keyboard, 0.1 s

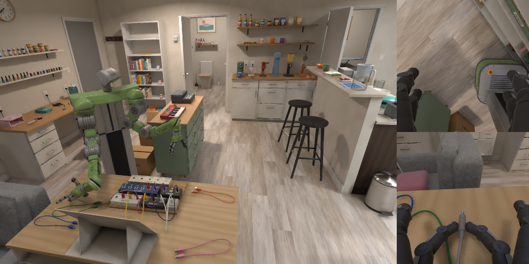R -858 934 1094, -85 50 19, 22 0 98, 126, tips 18 -84 143, 18 82 143, -18 10 146, -18 -14 147. L -203 922 1614, 0 100 0, -80 0 -60, 126, tips 18 74 147, 18 -74 147, -18 -74 147, -18 74 147. Base. Camera 1775, -2 43 90, 100 4 0

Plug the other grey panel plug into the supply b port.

R> d4 r12 s1 q4 l1
